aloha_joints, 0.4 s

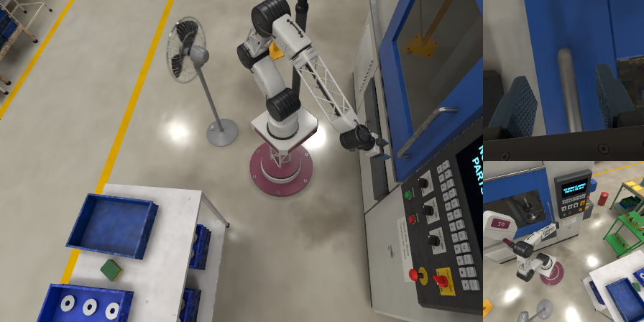R joints 2 -50 72 99 -109 -40 82, 601 91 194, 57 58 -58, -71 70 0, 60. Camera 729 -651 1305, -42 17 -89, 61 78 -14
[0.039, -0.873, 1.261, 1.728, -1.900, -0.691, 1.427, 0.64]

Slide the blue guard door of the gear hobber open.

[-0.045, -0.800, 1.278, 1.638, -1.858, -0.624, 1.440, 0.64]
